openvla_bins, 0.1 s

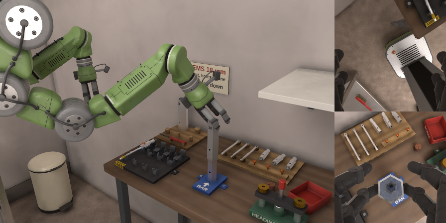R 156 26 917, 57 68 46, 32 34 -89, 49, tips 18 -33 147, 18 32 147, -18 24 146, -18 -22 146. L -297 -37 1167, 13 94 32, 23 28 -93, 126, tips 18 74 147, 18 -74 147, -18 -74 147, -18 74 147. Base. Camera 603, -4 -93 -37

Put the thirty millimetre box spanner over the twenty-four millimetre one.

128 140 132 128 128 128 100 128 128 128 128 128 128 128 128 128 128 128 128 128 128 128 128 128 128 255 128 128 128 128 128 128 128 128 128 128 128 128 128 128 128
